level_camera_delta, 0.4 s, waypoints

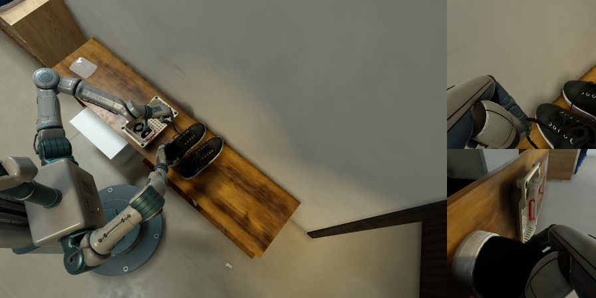R -214 1369 484, 59 61 53, -67 0 74, 73, tips 15 9 122, 21 98 121, 4 97 123, -12 93 120, -28 92 103. L -214 1254 608, 27 96 -9, -80 17 -57, 0, tips 16 -46 121, 16 -58 122, 6 -33 72, -8 -29 64, -17 -30 57. Camera 1849, 3 94 35, 100 -4 0

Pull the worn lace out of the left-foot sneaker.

R500500500500500500485t503516499i500494502m500496500r500500499 L500500500t500493497i501507498m501500498r499500498l501500501
